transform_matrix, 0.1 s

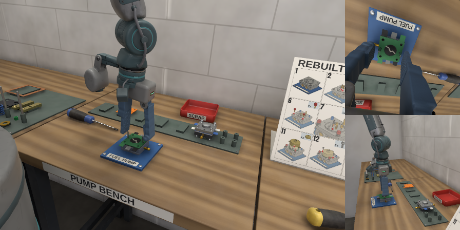R 420 -123 61, 0 11 -99, 3 99 11, 59. Base. Camera -52 -417 372, 85 30 -43, 36 -93 7
matrix: -1.000 0.027 0.005 0.420 0.027 0.993 0.111 -0.123 -0.002 0.111 -0.994 0.061; gripper: 0.059
base: 0.000 0.000 0.000

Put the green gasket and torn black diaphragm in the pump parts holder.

matrix: -1.000 0.027 0.005 0.419 0.027 0.993 0.112 -0.122 -0.002 0.113 -0.994 0.043
